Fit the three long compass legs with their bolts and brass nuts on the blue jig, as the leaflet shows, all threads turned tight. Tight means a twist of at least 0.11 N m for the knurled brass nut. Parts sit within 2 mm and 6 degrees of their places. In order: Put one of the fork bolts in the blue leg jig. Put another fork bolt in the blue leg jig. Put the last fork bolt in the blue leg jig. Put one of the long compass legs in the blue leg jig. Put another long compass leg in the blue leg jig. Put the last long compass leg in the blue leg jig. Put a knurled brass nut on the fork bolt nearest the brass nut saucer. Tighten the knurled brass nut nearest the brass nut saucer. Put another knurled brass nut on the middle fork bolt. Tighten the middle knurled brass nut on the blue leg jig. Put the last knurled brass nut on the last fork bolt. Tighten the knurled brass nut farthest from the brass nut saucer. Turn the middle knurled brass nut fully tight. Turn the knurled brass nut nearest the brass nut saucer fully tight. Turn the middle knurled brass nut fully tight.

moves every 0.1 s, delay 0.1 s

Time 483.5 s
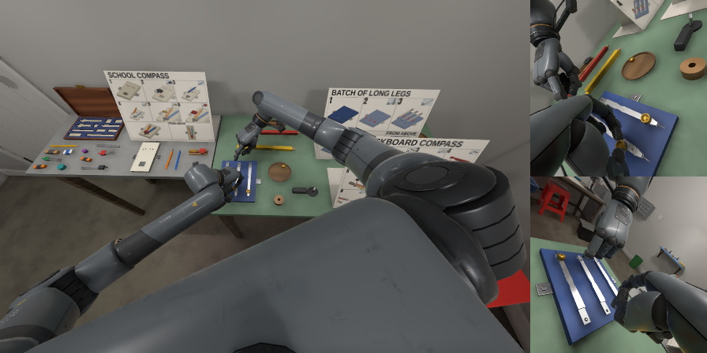C561 R481655366487599491417484447000t535577594i530610620m506540565r487538559e559589320 L471659324496600492451491413002t517468608i525443608m506455564r486457556e404599238 E476561

R501504494 L502501500494500502500
R502508490 L504503500490500503500
R503510488501501499500 L503505500492500502500
R503511488 L501507500
R502511489500501499500 L500507500
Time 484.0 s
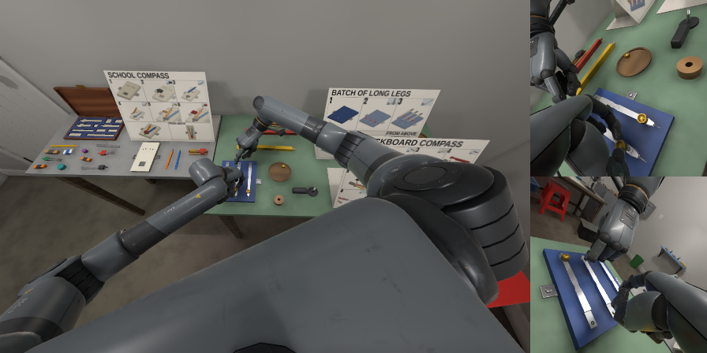C561 R482658362487599492416485447000t535577594i530610620m506540565r487538559e562591318 L472660324493598482451481415002t517468608i525443608m506455564r486457556e406598243 E476561

R501510492 L500505499
R500509496 L500503500
R500508499 L499503500
R500505500 L500502500
R500502500501500500500 L500502500
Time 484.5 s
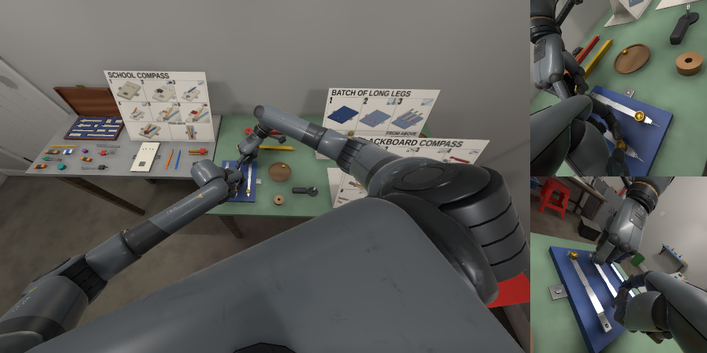C561 R483664359488599492416486448000t535577594i530610620m506540565r487538559e563593316 L472663324493598482451481415002t517468608i525443608m506455564r486457556e407599243 E476561

R500502499
R501504499 L500501500
R500505500 L500501500
R500504501
R500502500
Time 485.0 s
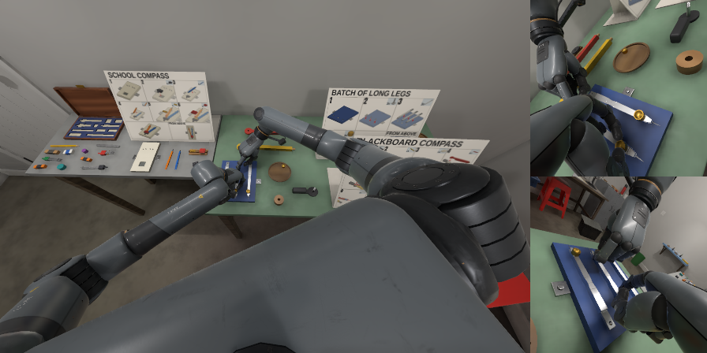C561 R483666359488599493416486448000t535577594i530610620m506540565r487538559e562593316 L472663324493598482451481415002t517468608i525443608m506455564r486457556e407599243 E476561

R500502500
R500502500
R500502500i500499501
L500500500
Ri500498501
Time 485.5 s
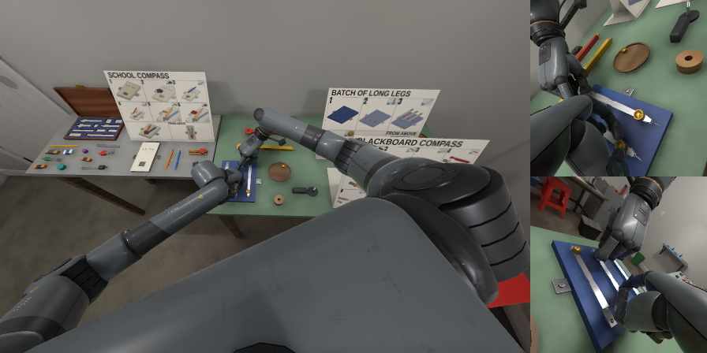C561 R483666359488599493416485448000t535577594i530611620m506540565r487538559e561594316 L472664324493598482451481415002t517468608i525443609m506455564r486457556e407599243 E476561

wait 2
Ri500498501 Lt500497499i500502499
Lt501500500i500501500
Ri500497501 Lt500501500i500499500
Ri500498500 Lt500502500i500498500
Lt500503500i500497500
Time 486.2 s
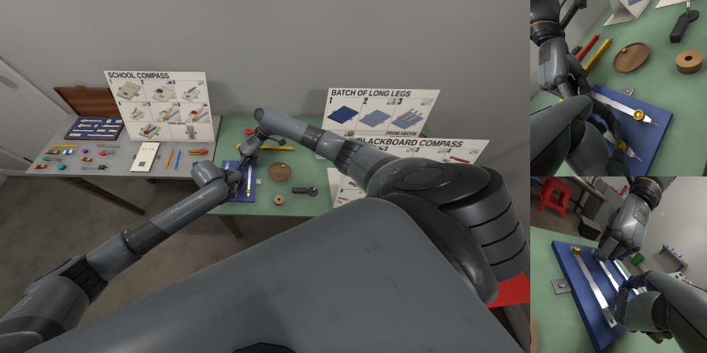C561 R483666359487599493416485448000t535577594i530611621m506540565r487538559e561594316 L472664324493598482451481415003t517468608i525443609m506455564r486457556e407599243 E476561

Ri500498501 Lt500504500i501494500m500501505r500502504
Ri500497501 Lm500502507r500501505
Lt500501500m500501507r500501505
Lm500500506r500501506
Li500499500m500499504r500501505
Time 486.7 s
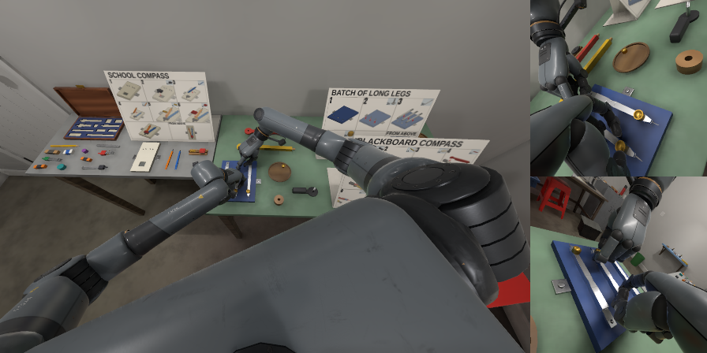C561 R483667359488599493416485448000t535577594i530610620m506540565r487538559e561594316 L472664324493598482451481415009t517472608i525436609m506457571r487458561e407599243 E476561

L500501500502500499500r500501504
Ri500497502 L499501499505500498500m500500502
L499501499508500497500m500500501r500500501
L498502499509500497500
L499502499509500497500
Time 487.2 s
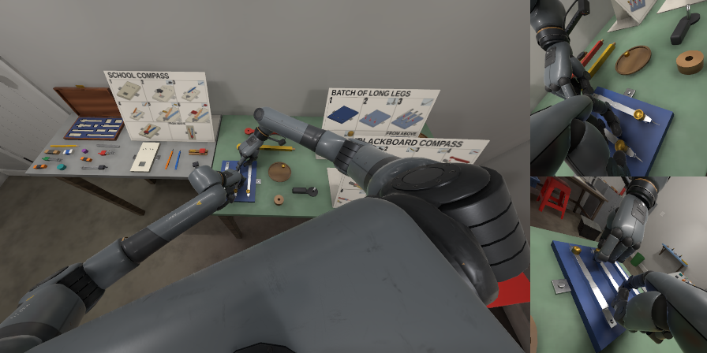C561 R483666359487599492416485448000t535577594i530610621m506540565r487538559e561594316 L472664324497600492451491413009t517472608i526436609m506456575r487460566e406601238 E476561

Ri500498501 L499502499508500497500
L499502500505500498500
Ri500497500 L499501500502500499500
hold
Ri500498500
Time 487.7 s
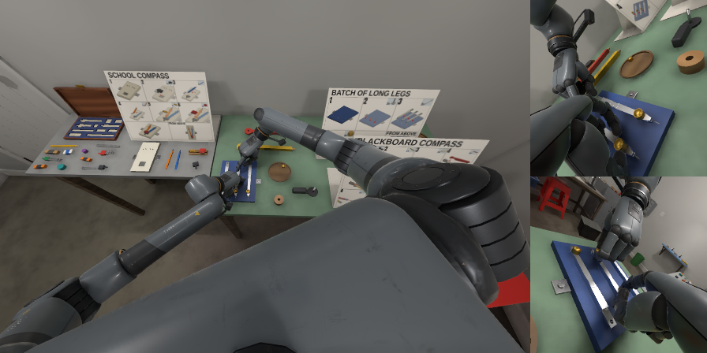C561 R483666359487599492416485448000t535577594i530610620m506540565r487538559e561594316 L472665324500600500451500413009t517472608i526436609m506456575r487460566e405602233 E476561

hold
Ri500497501 Lt500495500i499505500
hold
Ri500496502
Lt500503500i499505500
Lt501503499i500501499
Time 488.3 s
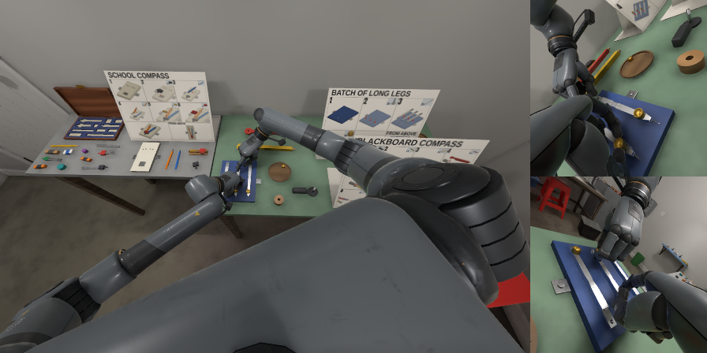C561 R483666359488599493416485448000t535577594i530610620m506540565r487538559e561594316 L472665324500600500451500413003t517468608i525440609m506456575r487460566e405602233 E476561

Ri500497501 Lt501499498i500502498m500500499r500500499
Lt501495497i500504497m500500497r500500497
Lt501494498
L500500500500503500500t500494498i499506498m500500497r500500497
L500500501500510500500m500500497r500500497
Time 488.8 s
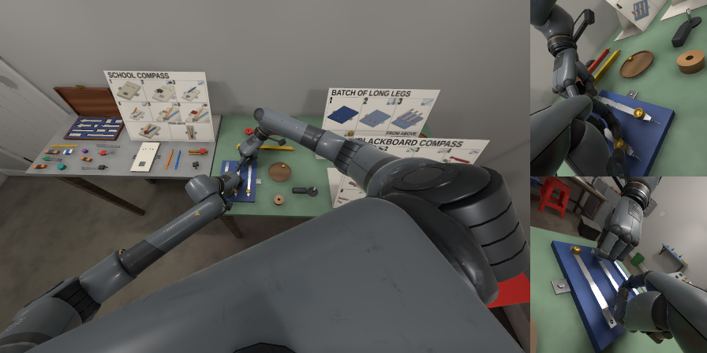C561 R483666359487599492416485448000t535577594i530610621m506540565r487538559e561594316 L472665324500600500450500413003t518468606i525442608m506456572r487460564e405601234 E476561

L501500501500518500500m500500497
L501501501500525500500t501494498i499507497m500500497r500500497
L501501500499529499500m500500497
L501501500499530499500m500500497r500499497
L501501500499530500500
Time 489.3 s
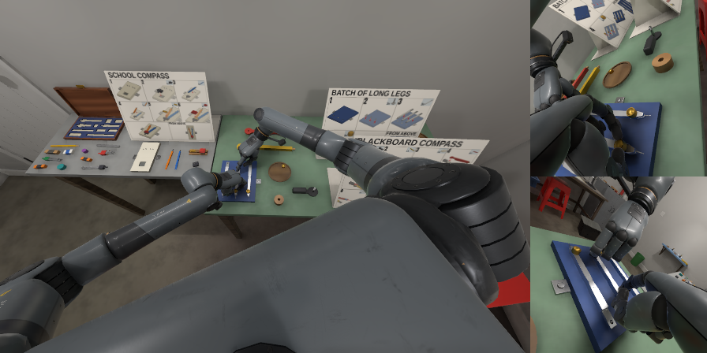C561 R483666359488599493416485448000t535577594i529610621m506540565r487538559e562594316 L473665325500600500420500440002t517468607i525443608m506456567r487459559e397588248 E476561

L500501500499530500500m500500497r500499498
Ri500498501 L500501500499531500500e507484527
L501501500499531500500
L501501499499531500500t501494498m500499499r500499499
L501500499499531499500
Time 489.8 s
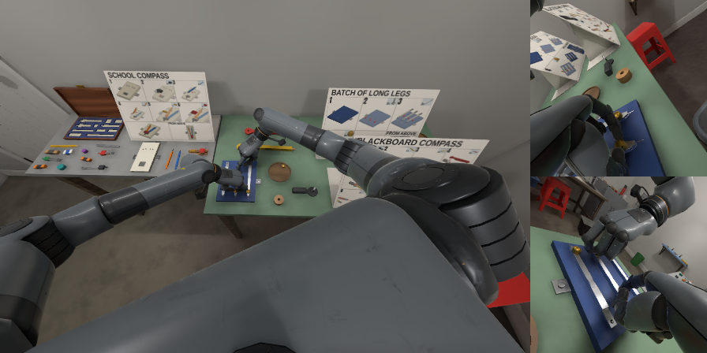C561 R483666359487599493416485448000t535577594i530610621m506540565r487538559e561594316 L473665325499600501401500487002t517468607i525443608m506456564r487458557e399580260 E476561

L501501499499531499500
L501501500499530500500
Ri500497501 L501500500499527501500
L501500500500522500500
L501501500500515500500
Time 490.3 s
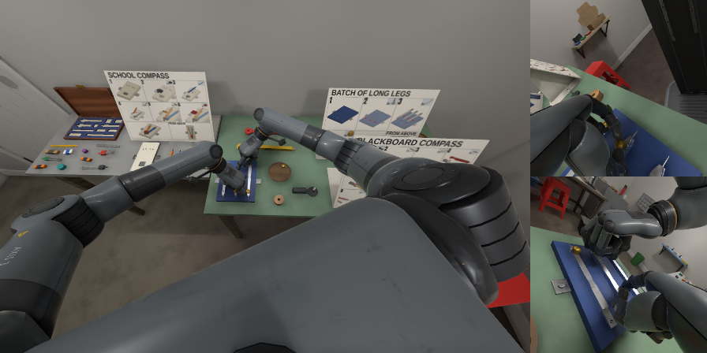C561 R483666359488599493416485448000t535577594i530610621m506540565r487538559e561594316 L474665324500600500409500540003t517468607i525443609m506455563r486457556e409580269 E476561

L500501500
hold
hold
hold
L500501500500508500500
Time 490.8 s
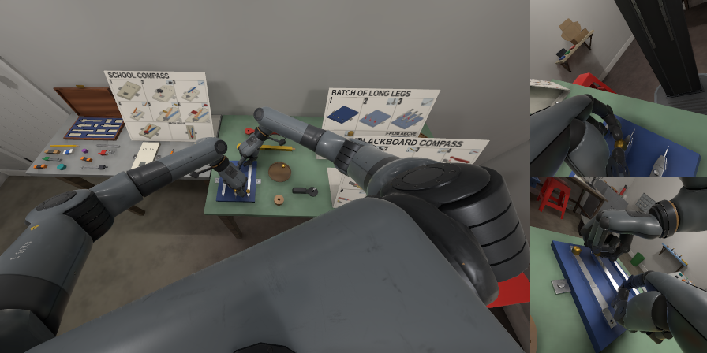C561 R483666359487599493416485448000t535577594i530610621m506540565r487538559e561594316 L474665324500600500415500552003t517468607i525443609m506455563r486457556e412580272 E476561

L500501500500517500500e515496512
L501501500499526500500
L501501499499532501500
L500501499500534501500
L500501499500535500500
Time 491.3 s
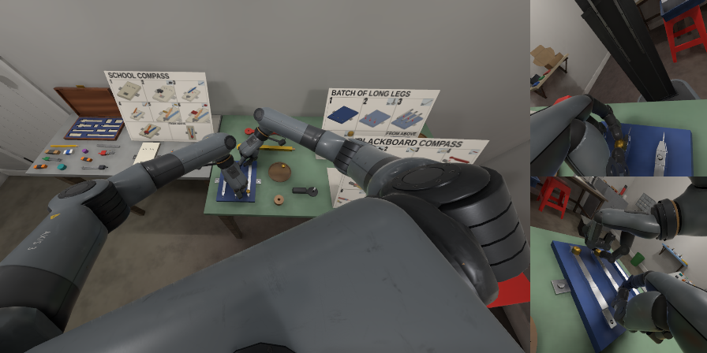C561 R483667359487599493416485448000t535577594i530610621m506540565r487538559e561594316 L474665323500600500443500582003t517468607i525443609m506455563r486457556e424579279 E476561

L500501499500535500500
L500501499500535500500e524494511
L500501499500535501500
L500501499500535501500
L500501499500535500500
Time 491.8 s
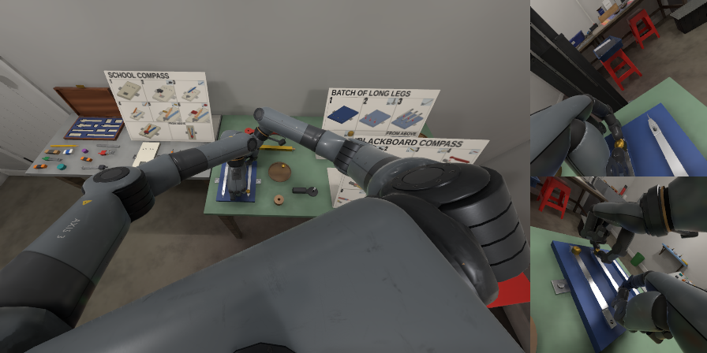C561 R483666359487599493416485448000t535577594i530610621m506540565r487538559e561594316 L474665323500600500498500600003t517468607i525443609m506455563r486457556e434576283 E476561

L500501499500534500500
L500501499500529500500
L500501499500522500500e504495504
L500501500500512500500
hold
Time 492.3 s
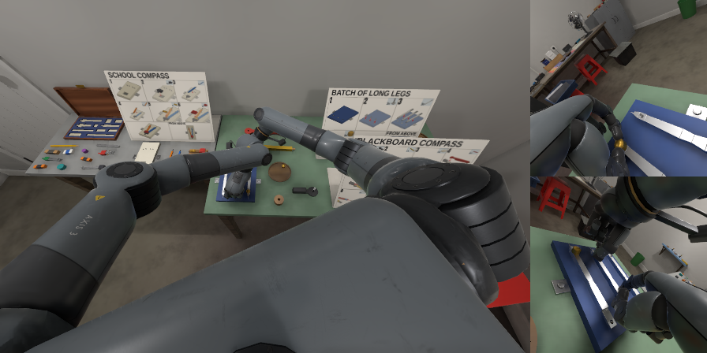C561 R483666359487599493416485448000t535577594i530610621m506540565r487538559e561594316 L473665322500600500551500586003t517468607i525443609m506455563r486457556e438574285 E476561

hold
Ri500498501 Lt501496499i500506496
Lt500499500i500502499
Lt500501500i500499500
Lt500501500i500499500
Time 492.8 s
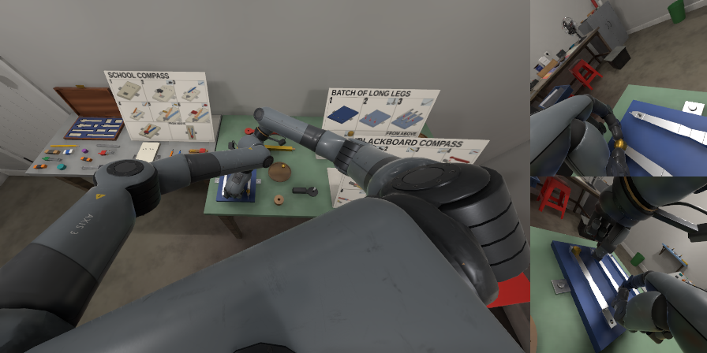C561 R483666359487599493416485448000t535577594i530610621m506540565r487538559e561594316 L473665322500600500553500585004t517469607i525442609m506455563r486457556e438574285 E476561

Lt500502500i500498500
L500501500t500503500i500498500
Lt500504500i500497500
Lt500501500i500497500
Ri500497501 L500500500500498500500i500497500m500501504r500501503
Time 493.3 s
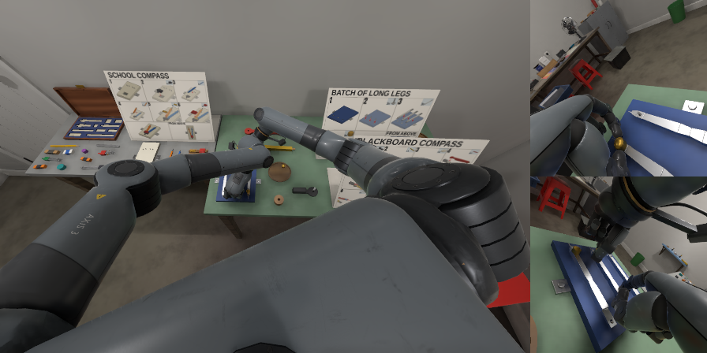C561 R483666359487599492416485448000t535577594i530610621m506540565r487538559e561594316 L473665322500600500553500585009t517473607i525438609m506455563r486457556e438574285 E476561

L500499500500488500500m500502507r500502506
L501498501500475500500m500502507r500503507
L501498502500461500500i500499500m500500506r500501506
L500499503500451500500m500499505r500500504e484505495
L500500503500447500500
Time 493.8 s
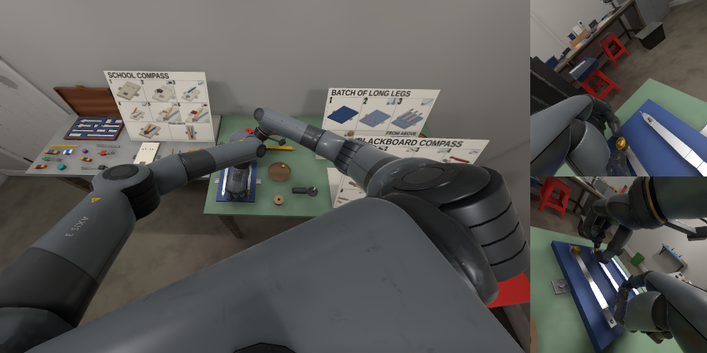C561 R483666359487599493416485448000t535577594i530610621m506540565r487538559e561594316 L474665322500600500512500599009t517472607i525436609m506457572r487460564e436576284 E476561

L500500503500446500500r500500502
L499500502500445500500e459505482
L498500502500445499500
L498499502501446499500
L498500502501446499500e455503468
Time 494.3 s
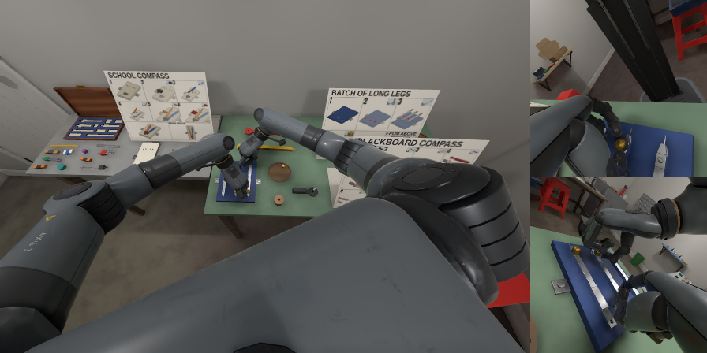C561 R483667359487599492416485448000t535577594i530610621m506540565r487538559e561594315 L474665324499600500416499554009t517472607i526436609m506456574r487460567e413580272 E476561

L498500502501445500500
L497500501501446500500
L498500499501449499500e473510461
L499500498501453499500e483522456
L500500498501455499500
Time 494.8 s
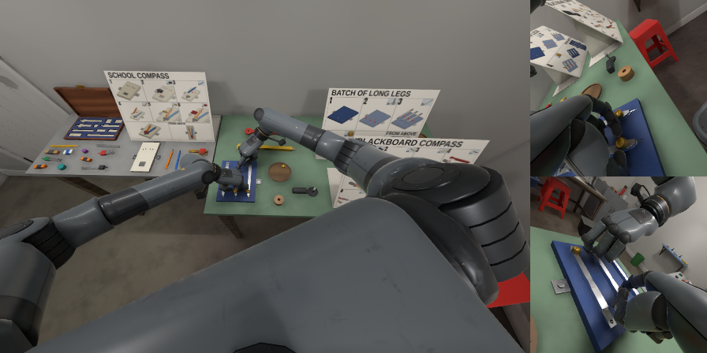C561 R483666359487599492416485448000t535577594i530610621m506540565r487538559e561594316 L472665325499600499408498462009t517472607i526436609m506456574r487460567e397584253 E476561

L500500499502455499500
L499501499502456500500
L499501499502462501500
L500501500501471501500
L500500500501484501500
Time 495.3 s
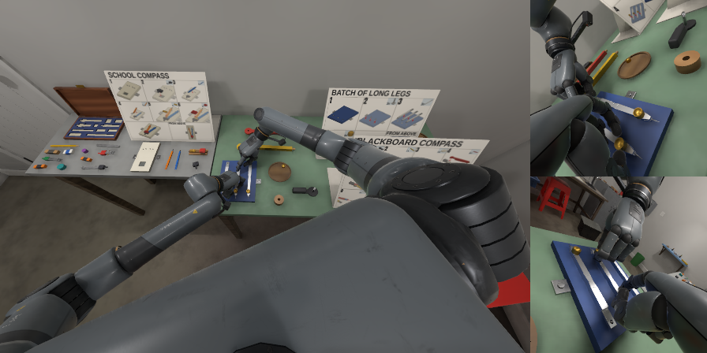C561 R483666359487599493416485448000t535577594i530610621m506540565r487538559e561594316 L472665325500600499456499410009t517472607i526436609m506456574r487460567e406603233 E476561

hold
hold
Li500501500
Lt500496500i499505500
hold
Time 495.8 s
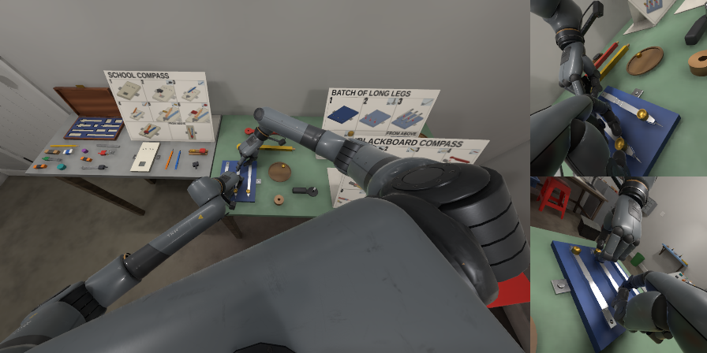C561 R483666359487599492416485448000t535577594i530610621m506540565r487538559e562594316 L472664324500600500460500408009t517472607i525437609m506456574r487460567e408604231 E476561

Li499505500
Lt500498501i499505500
Lt500502500i500501499
Lt501500499i500502498m500500499r500500499
L500501500t501496497i500504497m500500497r500500497
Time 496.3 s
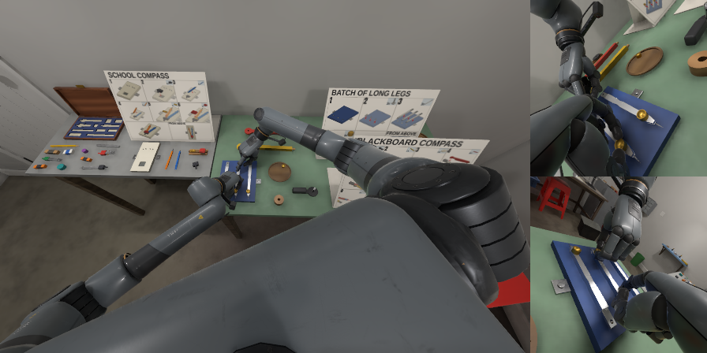C561 R483666359487599492416485448000t535577594i530610621m506540565r487538559e561594316 L472664324500600500460500408004t517470607i525442609m506456574r487460567e407604231 E476561

Lt501494497i500505497
L500500500500505500500m500500497r500500497
L501501500500513500500t501494499i500506498m500500497r500500497
L501501501500522499500m500500497r500500497
L501501501499529499500m500500497r500500497
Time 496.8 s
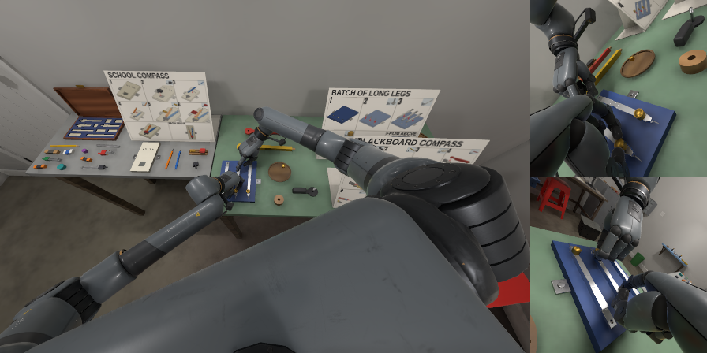C561 R483666359487599493416485448000t535577594i530610621m506540565r487538559e561594316 L472665325499600500448500414002t517468606i525442608m506456570r487460562e405602233 E476561

Ri500498500 L501501501499533500500t501494498i500507497m500500497r500500497
L501501500500534500500
L501501500500533499500m500500497r500499498
Ri500497501 L501501500499533500500e501472535
Ri500496502 L501501500499534500500
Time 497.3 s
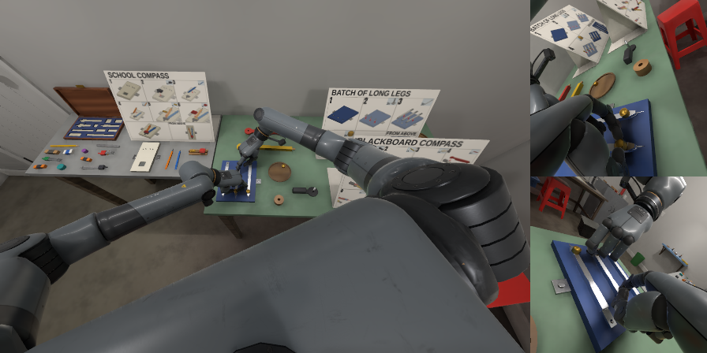C561 R483666359488599493416486448000t535577594i530610620m506540565r487538559e561594316 L473665325499600501406500465002t517468607i525443609m506456565r487459558e397581255 E476561

L501501500499534500500m500499498r500499499
L502500499499534500500
Ri500497501 L502500499499534500500
L502500499499534500500
L501500499499534500500
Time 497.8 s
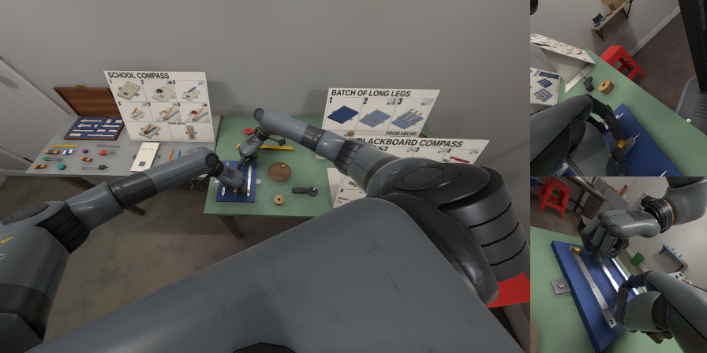C561 R483666359488599493416485448000t535577594i529610620m506540565r487538559e561594316 L474665324500600501404500527002t517468607i525443609m506455563r487458557e406579267 E476561

L501500499499534500500
L501501499499534500500
L501501499500534500500
L501501499500533500500e529495518
L501501499500533501500
